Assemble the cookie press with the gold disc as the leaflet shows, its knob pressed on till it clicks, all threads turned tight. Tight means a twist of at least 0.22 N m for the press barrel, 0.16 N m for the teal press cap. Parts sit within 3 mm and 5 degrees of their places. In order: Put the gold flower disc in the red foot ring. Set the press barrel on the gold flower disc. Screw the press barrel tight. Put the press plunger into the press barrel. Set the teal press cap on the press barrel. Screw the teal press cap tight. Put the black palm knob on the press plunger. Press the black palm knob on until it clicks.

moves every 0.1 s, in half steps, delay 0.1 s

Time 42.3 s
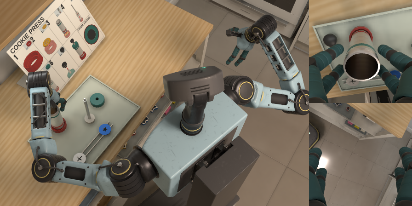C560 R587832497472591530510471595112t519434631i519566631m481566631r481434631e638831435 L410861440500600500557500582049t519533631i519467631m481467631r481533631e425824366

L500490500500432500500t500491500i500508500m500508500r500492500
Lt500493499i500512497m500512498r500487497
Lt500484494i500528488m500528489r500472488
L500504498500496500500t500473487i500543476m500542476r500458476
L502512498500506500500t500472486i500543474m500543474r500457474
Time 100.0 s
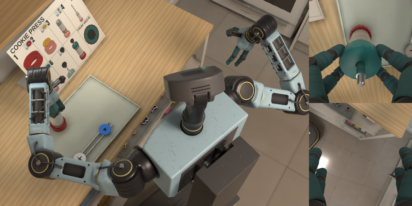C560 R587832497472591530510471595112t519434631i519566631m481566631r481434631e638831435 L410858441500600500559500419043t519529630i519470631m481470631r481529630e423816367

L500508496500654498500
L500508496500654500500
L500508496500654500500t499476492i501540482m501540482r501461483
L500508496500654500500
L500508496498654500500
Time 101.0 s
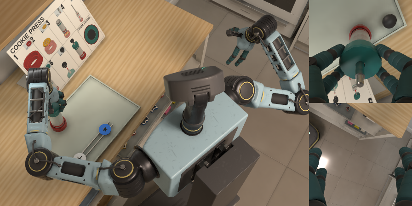C560 R587832497472591530510471595112t519434631i519566631m481566631r481434631e638831435 L410858441499600501401500485043t519529630i519470631m481470631r481530630e422812366

L500508496498654500500
L500508496498654500500
L500508496500654500500
L500508496500646500500
L500504496500608500500i501541482m501540482r501460483
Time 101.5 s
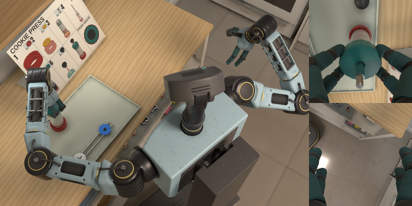C560 R587832497472591530510471595112t519434631i519566631m481566631r481434631e638831435 L410858441500600501436500577043t519529630i519470631m481470631r481530630e422811366

L500498496i501541482m501540482r501460483
L500498496500528500500i501541482m501540482r501460483
Li501541481m501540482r501460483
Li501541481m501540482r501460482
Li501541481m502540482r502460482
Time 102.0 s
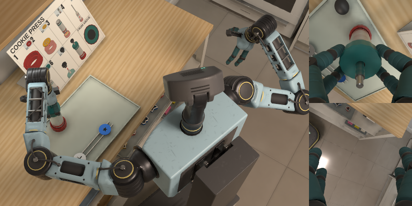C560 R587832497472591530510471595112t519434631i519566631m481566631r481434631e638831435 L410858441501600500469500595043t519529630i519470631m481470631r481530630e422811365

Li502541481m502540482r502460482
Li502541481m502540482r502460483
Lt499481495i501533488m501532489r501469489
L502498496500502502500t500494499i501512498m501511498r501489498
Lt500501500i500499500m500499500r500501500
L502498498498494502500t500503500i500497500m500497500r500503500
L500500498498476502500t500504500i500495500m500495500r500504500
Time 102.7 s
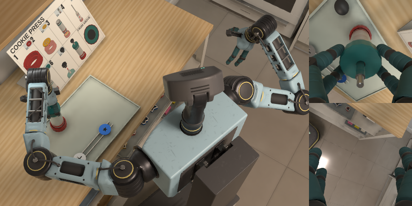C560 R587832497472591530510471595112t519434631i519566631m481566631r481434631e638831435 L410858441500600500469500595048t520532630i519468631m481468631r481532631e422811365

L500500498498436500500t499508500i500492500m500492500r500507500e501494506
L500500498500398500500t499508501i500492500m500491500r500508500
L500498498500370500500t499505501i500495500m500495500r500505500
L502498498500358500500i500499500m500499500
L502498498500354500500t500499500
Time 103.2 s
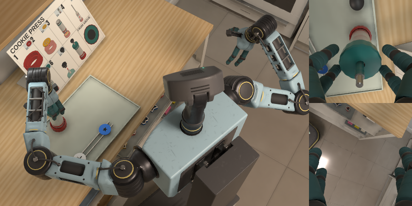C560 R587832497472591530510471595112t519434631i519566631m481566631r481434631e638831435 L410858441500600499419500559063t519540631i519460631m481460631r481539631e422811366

L502500498500352500500
L500500498500350500500
L500500498500350500500
L500500498500350500500e502506502
L500500496500352500500
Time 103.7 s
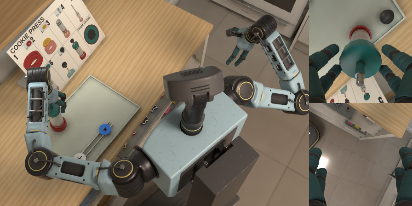C560 R587832497472591530510471595112t519434631i519566631m481566631r481434631e638831435 L410858441500600499407500463062t519539631i519461631m481461631r481539631e422813366

L502500496500352500500
L502498496500352500500
L502498498500350500500
L500500498500350500500e502506500
L500500498502350500500
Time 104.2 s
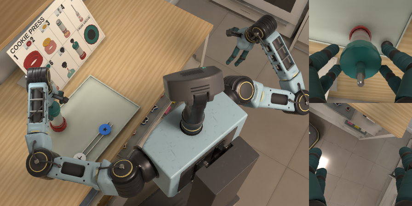C560 R587832497472591530510471595112t519434631i519566631m481566631r481434631e638831435 L410858441500600499482499402062t519539631i519461631m481461631r481539631e423815367

L500500498502352500500
L500498498502352500500
L500498498500352500500
L502500498500350500500
L502500498500350500500e502508502
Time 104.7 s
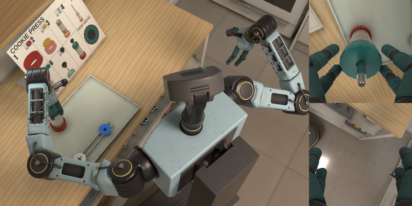C560 R587832497472591530510471595112t519434631i519566631m481566631r481434631e638831435 L410858441500600500573500432062t519539631i519461631m481461631r481539631e423817367

L502500498500350500500
L500500496500352500500
L500498496502352500500
L500500496500352500500
L502498498500350500500
